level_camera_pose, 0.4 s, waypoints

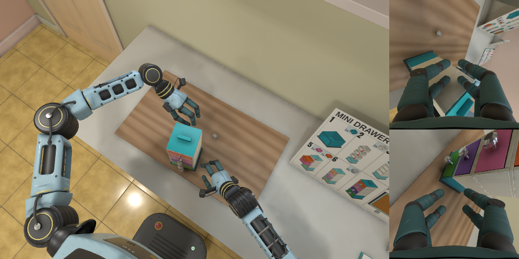R 46 914 192, -41 70 59, -12 -68 72, 34, tips 18 -25 131, 19 25 131, -19 24 131, -19 -24 131. L -12 817 359, 60 69 -40, 68 -71 -21, 12, tips 19 14 131, 19 -14 131, -19 -15 132, -19 15 131. Base. Camera 1855, 0 93 36, 100 0 0
R512729298459570559488432572034t500500500i500500500m500500500r500500500 L497704340560569460568429479012t500500500i500500500m500500500r500500500 B500500500

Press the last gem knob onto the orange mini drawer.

R520729314456570556530453583033t500501500m500500501 L497704340560569460568429479013
